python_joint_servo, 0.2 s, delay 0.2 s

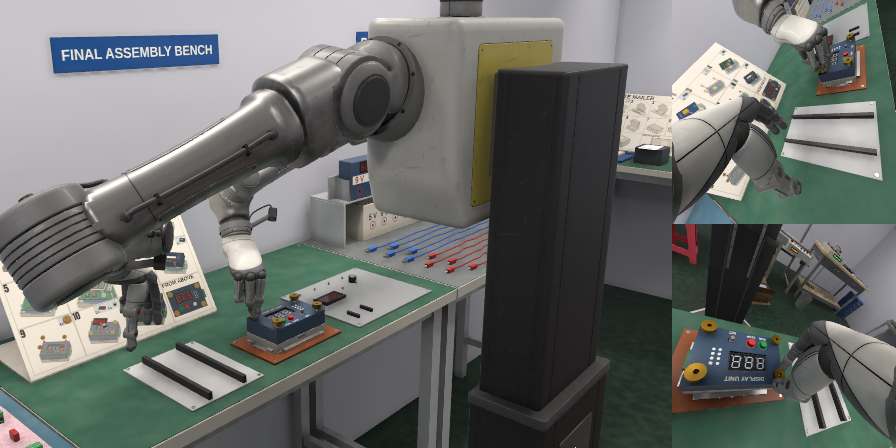R joints 70 21 -88 91 108 -62 -78, 455 70 874, 1 -1 -100, -87 50 -1, 5, tips 16 36 133, 17 65 135, 7 48 72, -11 45 63. L joints 8 73 -40 128 55 -40 2, 462 313 914, 0 0 -100, -64 77 0, 84, tips 11 -1 133, 26 -101 135, 7 -101 135, -11 -43 71. Torso joints 846. Base. Camera -497 899 1418, 64 -72 -28, -75 -66 0
right.servo_j([1.217, 0.363, -1.531, 1.585, 1.881, -1.081, -1.361])
right.gripper.move(0.005)
right.move_thumb(0.016, 0.036, 0.133)
right.move_index(0.017, 0.065, 0.135)
right.move_middle(0.007, 0.048, 0.072)
right.move_ring(-0.011, 0.045, 0.063)
left.servo_j([0.141, 1.270, -0.693, 2.235, 0.960, -0.704, 0.035])
left.gripper.move(0.084)
left.move_thumb(0.011, -0.001, 0.133)
left.move_index(0.026, -0.101, 0.135)
left.move_middle(0.007, -0.101, 0.135)
left.move_ring(-0.011, -0.043, 0.071)
torso.move(0.846)
base.move(0.000, 0.000, 0.000)

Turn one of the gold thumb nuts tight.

right.servo_j([1.205, 0.441, -1.564, 1.694, 1.797, -0.873, -1.083])
right.gripper.move(0.000)
right.move_thumb(0.017, 0.048, 0.130)
right.move_index(0.019, 0.052, 0.131)
right.move_middle(0.007, 0.049, 0.068)
right.move_ring(-0.011, 0.046, 0.060)
left.servo_j([0.142, 1.273, -0.693, 2.235, 0.964, -0.703, 0.034])
left.move_ring(-0.011, -0.043, 0.072)
torso.move(0.845)
